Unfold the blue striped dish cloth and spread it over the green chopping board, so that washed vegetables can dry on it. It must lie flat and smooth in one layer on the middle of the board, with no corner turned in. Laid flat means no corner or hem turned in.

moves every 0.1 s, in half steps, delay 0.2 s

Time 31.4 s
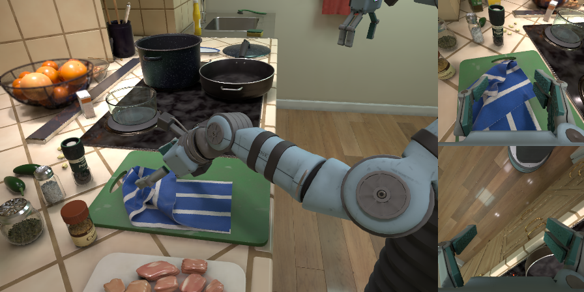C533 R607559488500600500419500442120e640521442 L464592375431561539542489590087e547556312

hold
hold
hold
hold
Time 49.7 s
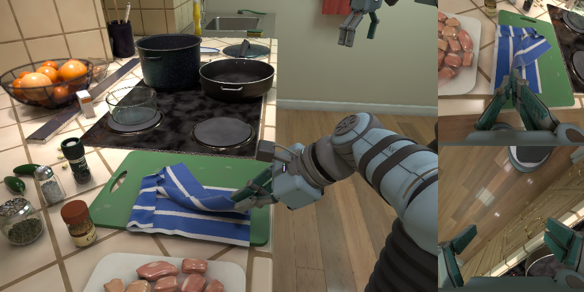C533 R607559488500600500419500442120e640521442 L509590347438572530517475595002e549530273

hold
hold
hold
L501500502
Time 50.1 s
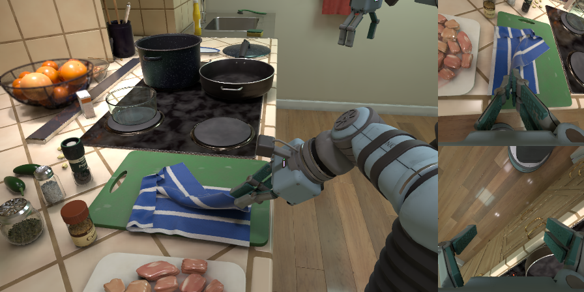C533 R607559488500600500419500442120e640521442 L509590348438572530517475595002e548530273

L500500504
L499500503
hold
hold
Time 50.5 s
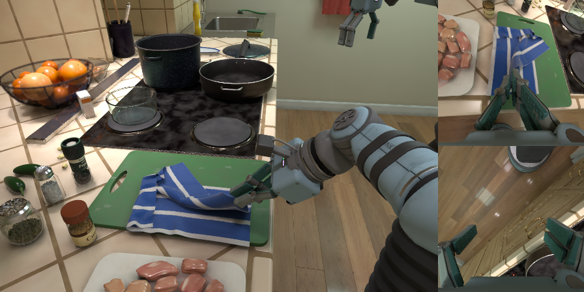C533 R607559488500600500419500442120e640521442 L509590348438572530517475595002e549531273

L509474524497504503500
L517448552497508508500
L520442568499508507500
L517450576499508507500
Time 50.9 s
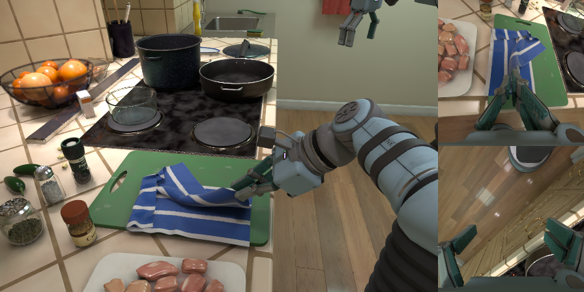C533 R607559488500600500419500442120e640521442 L510586352437571530519477595002e549534274

L518462582501508506500
L517476587501510506500
L516494589501510506500
L518512588501510506500
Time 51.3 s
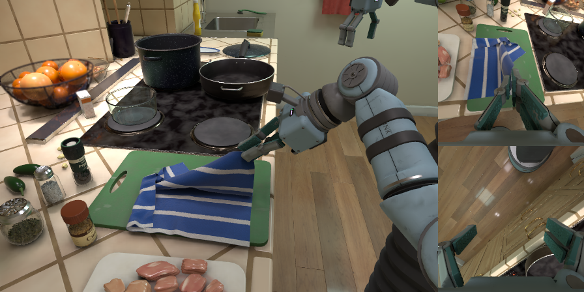C533 R607559488500600500419500442120e640521442 L514576368436569533526479594002e559558291

L518526584501508508500
L519536579501508508500
L518546573501508508500
L515556566501508506500
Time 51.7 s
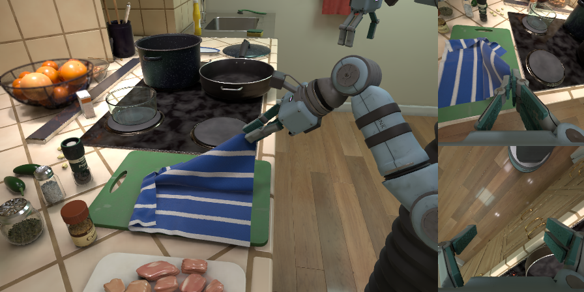C533 R607559488500600500419500442120e640521442 L517580387435566537533481593002e577573319

L511564559501510506500
L511568552501510506500
L511562539501508506500
L508546523502506504513
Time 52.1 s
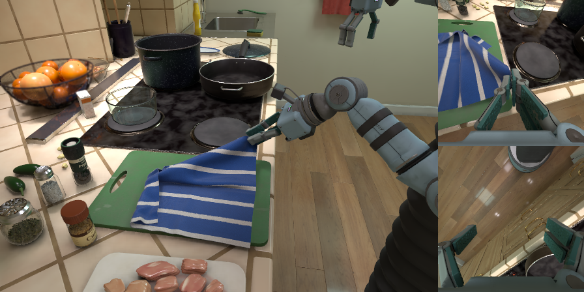C533 R607559488500600500419500442120e640521442 L520593402434563540539483590002e591575332

L505528511
L503514503502502499528
L502500499
L501488497500500500503
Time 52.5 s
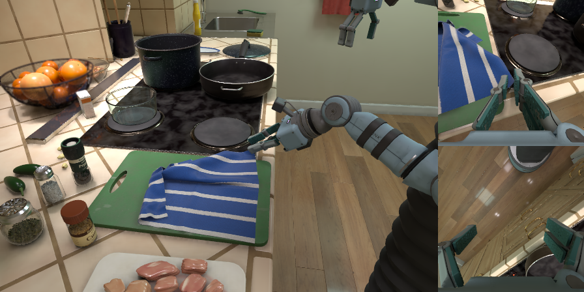C533 R607559488500600500419500442120e640521442 L521601407434562542542484589020e594574335

L499460489
L494436481501498502504
L463442477500496504500
L430460477500494504504
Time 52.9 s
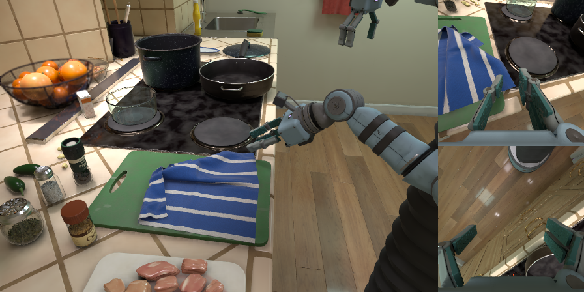C533 R607559488500600500419500442120e640521442 L521595406434562543543484589033e595574334

L414466475500494504500
L411466474500494504504
L413466474498492505500
L416466475498492505504
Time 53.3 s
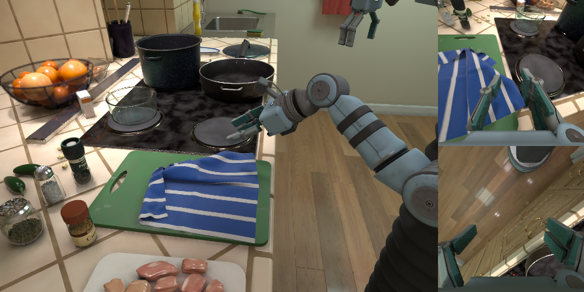C533 R607559488500600500419500442120e640521442 L507586401431560540540485591041e581573331

L419466476500494504500
L419466476500494504504
L417466476498494505500
L422470478498494505500
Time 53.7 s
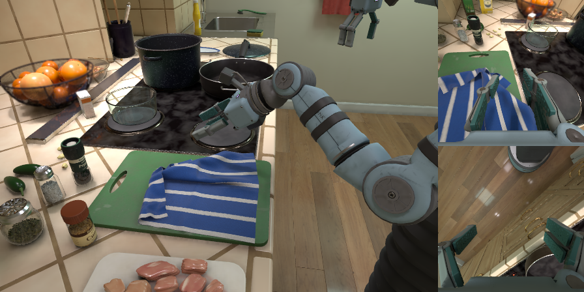C533 R607559488500600500419500442120e640521442 L488579395427558537536487592049e563568327

L452482487500496504500
L484492494
hold
hold
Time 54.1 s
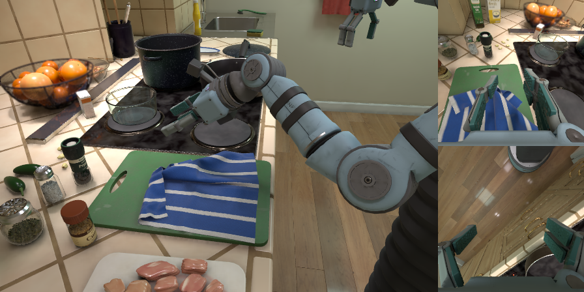C533 R607559488500600500419500442120e640521442 L474574391425556534533488594051e552561326

hold
hold
R500504500 L500506500
R500516500e500516500 L500518500e500516500
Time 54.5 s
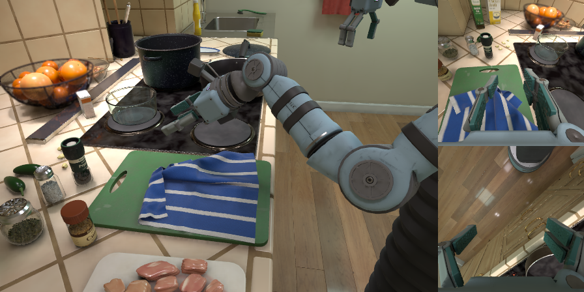C533 R607559488500600500419500442120e640521442 L475573391424556534533489594051e552561326

R500532500e500532500 L500532500e500534500
R500546500e500546500 L502546499e500546500
R500552500e500550500 L500550500e502548499
R500548500e500548500 L500546500e500544500
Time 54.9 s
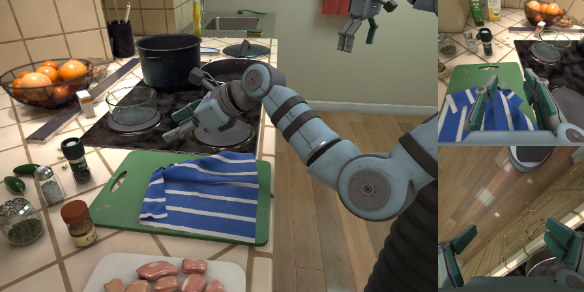C533 R607565488500600500419500442120e640524442 L475579391424556534533489594051e552564326

R500540500e500542500 L500542500e500542500
R500534500e500538500 L500536500e498540501
R502524499e498532501 L500524500e494536501
R502510499
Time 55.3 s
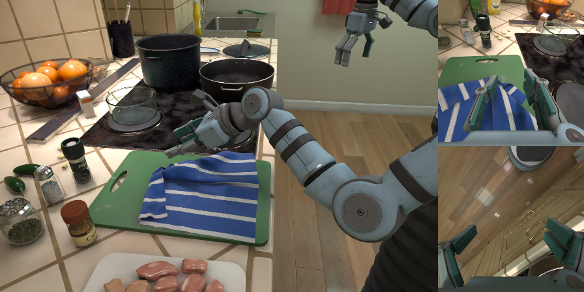C533 R607575488500600500419500442120e640535441 L475590392424556534533489594051e552575326

hold
L502498499
hold
hold
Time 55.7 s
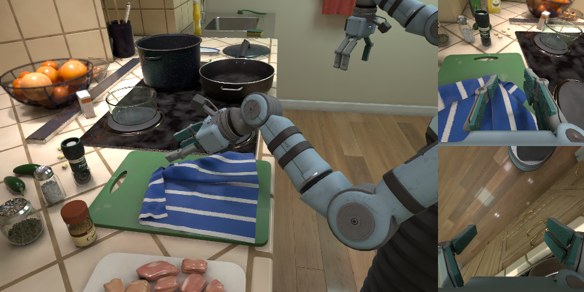C533 R607577488500600500419500442120e640539442 L475591392424556534533489594051e552579326

L500512509498510505474
L498524519495520509466
L499542516495518509500
L501552511496510506500
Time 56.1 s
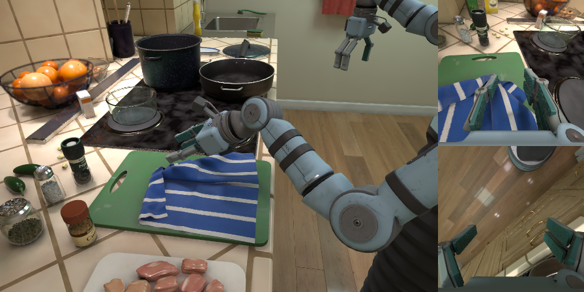C533 R607577488500600500419500442120e640539442 L475593393425554537538491592047e552579326

L502542504499506503500
L499524503
L485510511501500502500
L470504520501500502500
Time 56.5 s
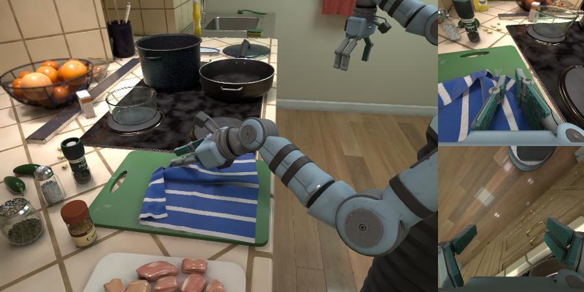C533 R607577488500600500419500442120e640539442 L474602395426553541545494589017e555581325

L461504525502500504500
L459504525502500504500
L460504527502500504500
L460504527502500504500
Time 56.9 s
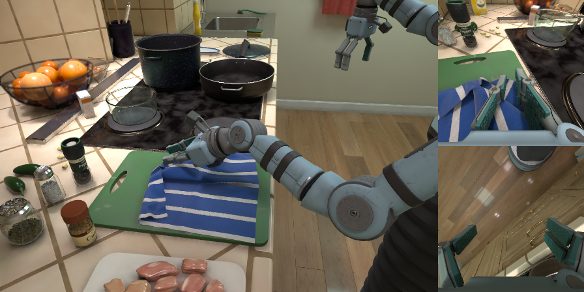C533 R607577488500600500419500442120e640539442 L468602399424550542545494589017e553579331

L461504525502500504500
L461504525502500504500
L461504525502500504500
L460504527502498504500
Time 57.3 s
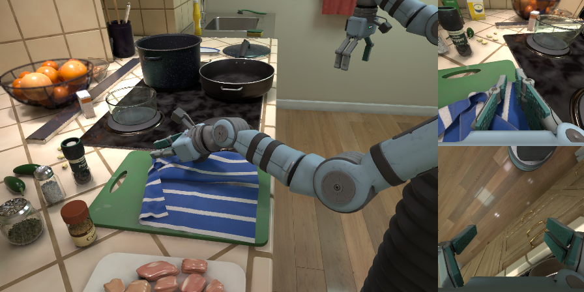C533 R607577488500600500419500442120e640539442 L459602405423547543545493589017e549574340

L461504525
L462504522499498503500
L476488515499500503500
L495464509500502500511
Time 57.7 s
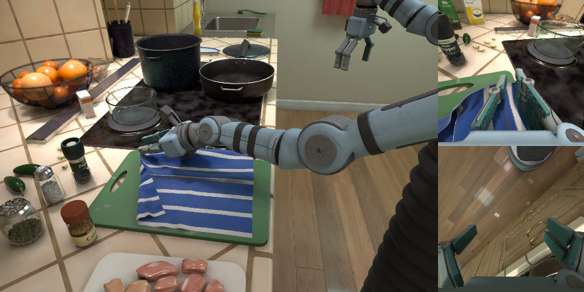C533 R607577488500600500419500442120e640539442 L450602410421544543545493589017e543564350

L512460479500498496500
L533470448500496491500
L543476430499494489512
L544480423499492487500
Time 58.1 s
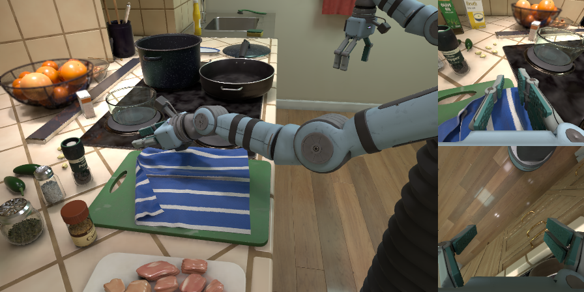C533 R607578488500600500419500442120e640539442 L450596409422546542544493590028e542563350

L543482421500492487515
L542482424500492487500
L533488441499494489500
L514496472
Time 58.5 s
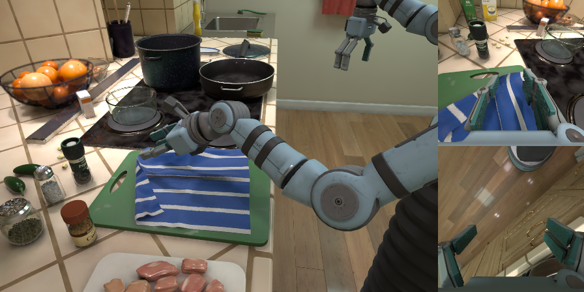C533 R607577488500600500419500442120e640539442 L461591392424553538538488592050e545573330

hold
hold
hold
L487514510505492487492
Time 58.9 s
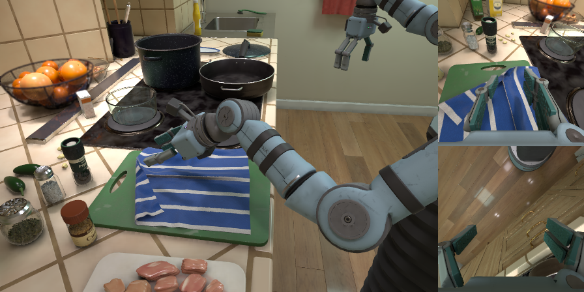C533 R607577488500600500419500442120e640539442 L464590386425555537536487592050e545573321

L479530521509488476476
L481548522510490478500
L487560515508492483484
L496546506
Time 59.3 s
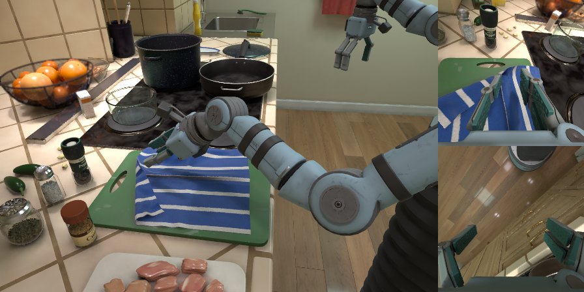C533 R607577488500600500419500442120e640539442 L461595390430562535529480593029e543572327

L500524500501500497504
L500510496495506502500
L499504492490512507514
L496504491487512506500
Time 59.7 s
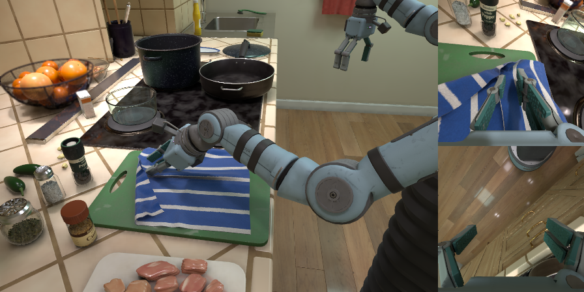C533 R607577488500600500419500442120e640539442 L459603391433565535527477593024e543571331

L491504491489512505516
L491506489491510504500
L491506489493510503519
L490506487493508503500
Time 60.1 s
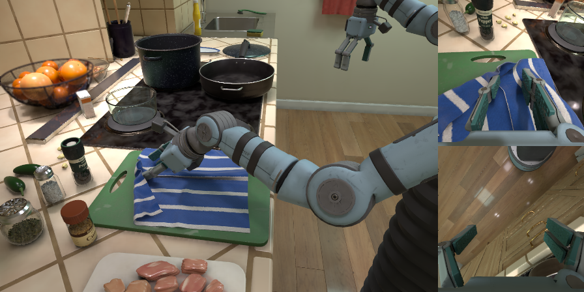C533 R607577488500600500419500442120e640539442 L458603389433564537536485592047e543571330

L490506487493506503520
L488508488495504502500
L486510489495504502521
L485510487
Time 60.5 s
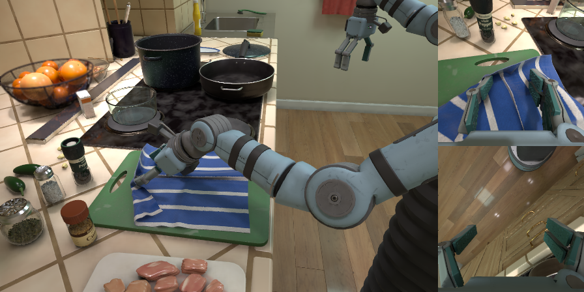C533 R607577488500600500419500442120e640539442 L456604387433564538542490590076e542570328

L485510487496502500522
L483512486494504501500
L483508488496502502517
L490482492
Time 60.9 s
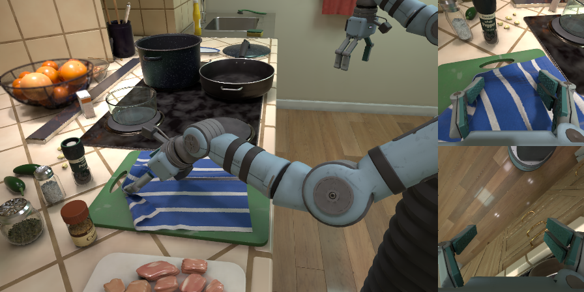C533 R607577488500600500419500442120e640539442 L453605384434565538544493590105e540569328

L498454496499500503497
L528444494500496504500
L560448486504490509484
L571450481507488510500
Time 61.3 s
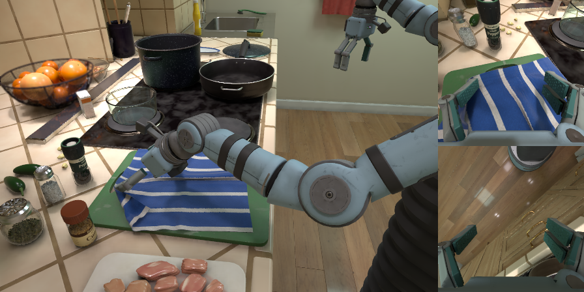C533 R607577488500600500419500442120e640539442 L452599383433564537544494590112e539567326

L573452482507488510483
L570454484507488510500
L564456486506490508488
L538474492502494505500
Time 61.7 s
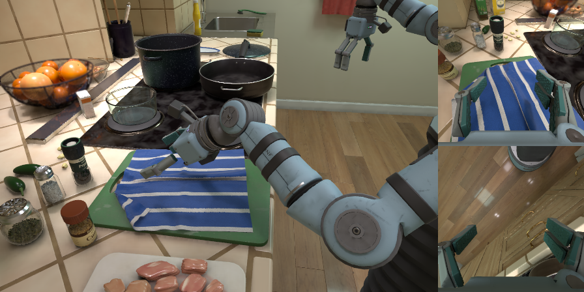C533 R607577488500600500419500442120e640539442 L468588379425557534536493593088e544572313

L512492497
hold
L500500500
hold
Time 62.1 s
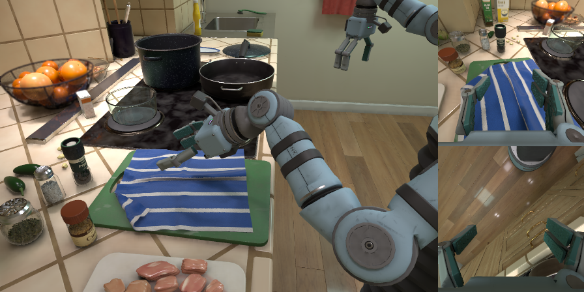C533 R607577488500600500419500442120e640539442 L475583377422553532533492594080e546573309

hold
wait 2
L466520493507492492490
L433538489513486485466
L419544486514482483500
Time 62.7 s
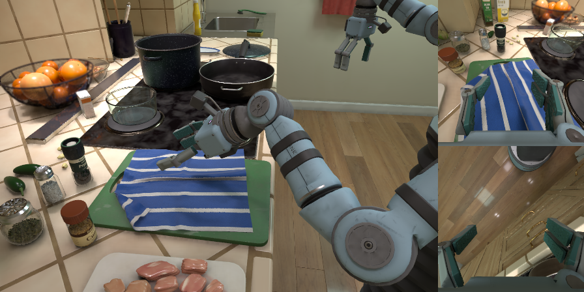C533 R607577488500600500419500442120e640539442 L475583377422553532533492594080e546573309

L422546487514482483461
L443556491510486489500
L464564494507490492488
L483548497
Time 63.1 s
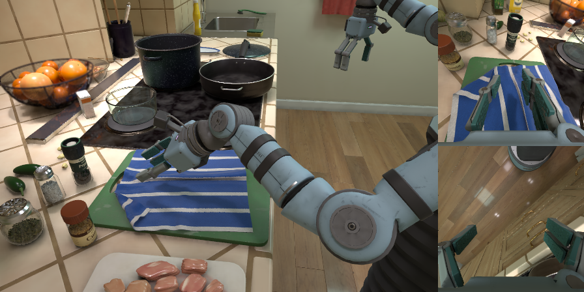C533 R607577488500600500419500442120e640539442 L459593375425560528520480596034e542570315

L497524497500498500503
L500510496495504502500
L499508494489510505513
L497508493486512504500
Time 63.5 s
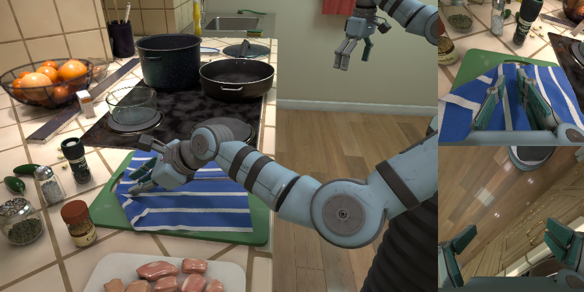C533 R607577488500600500419500442120e640539442 L453603374426562527515476596023e542571320

L494506492486512504514
L492508488488510503500
L492508488490508502516
L492510486492506501500
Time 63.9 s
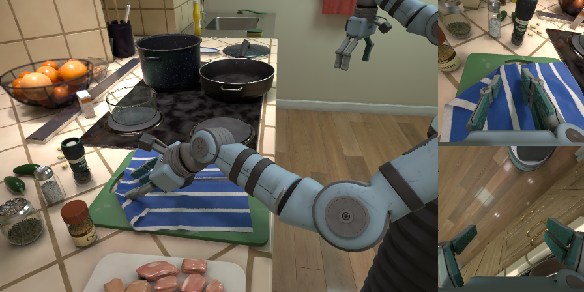C533 R607577488500600500419500442120e640539442 L453603373426561528524485596044e542570318

L490510487492504501518
L490510487492504501500
L488510488494504501519
L486512484494504501500
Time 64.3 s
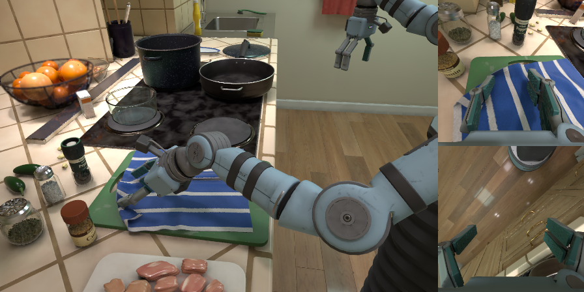C533 R607577488500600500419500442120e640539442 L451603370426561528529490595070e541569317

L487512486494504501520
L486514484
L485508487496502500515
L495482489
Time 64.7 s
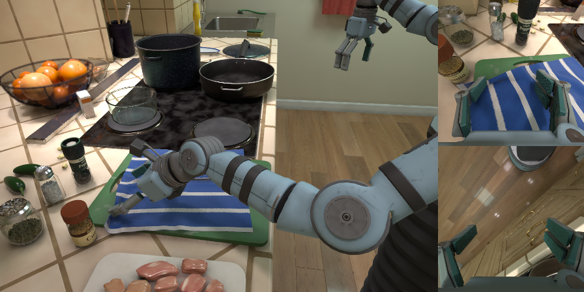C533 R607577488500600500419500442120e640539442 L449604367427561529532493595098e540568316

L509454496
L536448508500498504500
L559456519502496505496
L567462522502496505500
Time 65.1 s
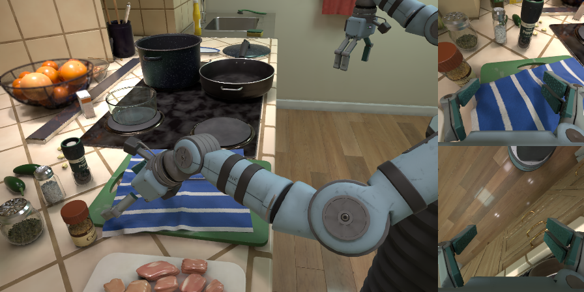C533 R607577488500600500419500442120e640539442 L448600365427562529533495594113e539566313

L570464523502498505493
L569466526504498505500
L567466527504496505497
L566466525502496505500
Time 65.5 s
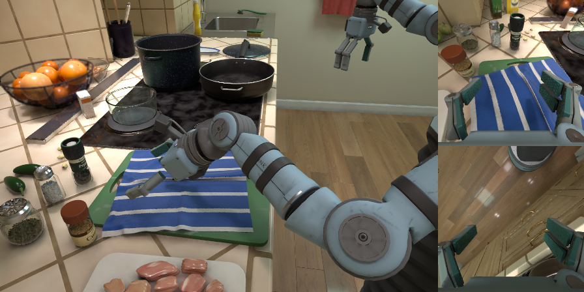C533 R607577488500600500419500442120e640539442 L462591370423558528530495595106e543569307

L564468524502498505500
L540480515
L513494505
hold
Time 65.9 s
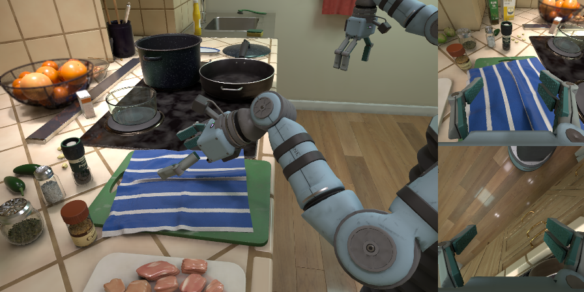C533 R607577488500600500419500442120e640539442 L477584375420554527528494596103e548574309

L498500501502500499497
hold
hold
hold
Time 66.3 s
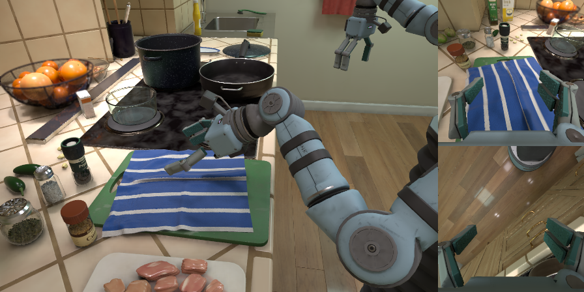C533 R607577488500600500419500442120e640539442 L478583376420554527528493596100e548575309

L502500499
L503502501500498500500
L510516508500488500500
L519532518499478498500
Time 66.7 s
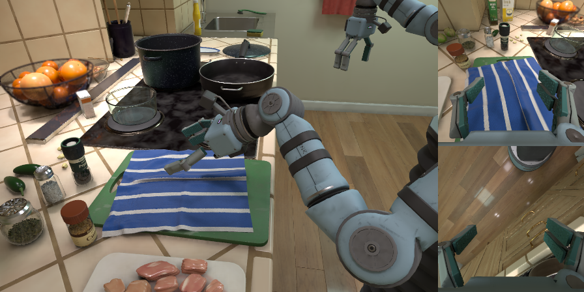C533 R607577488500600500419500442120e640539442 L479583376420553528528493596100e548575309

L524538524500472496500
L526540528502472495500
L525540526502472495500
L523540522500474496500
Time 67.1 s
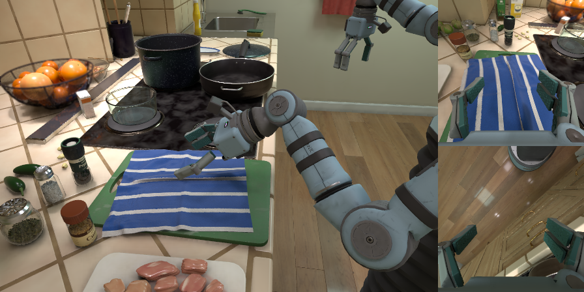C533 R607577488500600500419500442120e640539442 L482589379418555516514492599100e556582322

L518550516500480496500
L513558509501488497500
L506546504
L503524501
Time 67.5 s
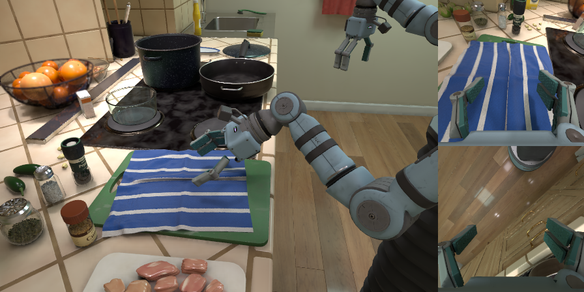C533 R607577488500600500419500442120e640539442 L486599384418558501495491599100e566586337

L503510497500504500500
L506506493499508498497
L505508491499510498500
L502508490497510499505
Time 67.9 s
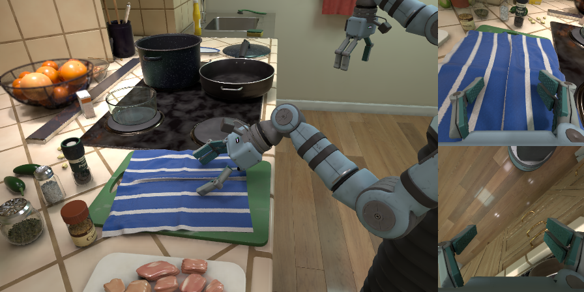C533 R607577488500600500419500442120e640539442 L487605384418558500494491599100e568587337

L502510490497512497500
L504508489497512497505
L506508489499512498500
L504504489497512499500
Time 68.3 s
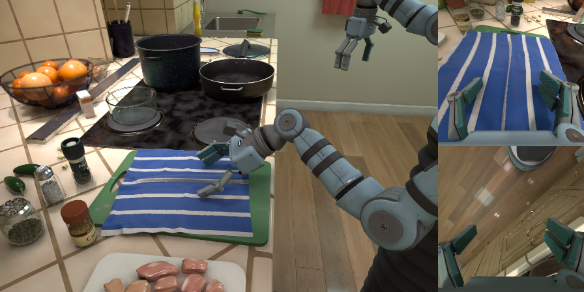C533 R607577488500600500419500442120e640539442 L488605383419558506501491600104e568588332

L503482492497508499500
L503452497
L509424496500506504500
L519408494500512509503
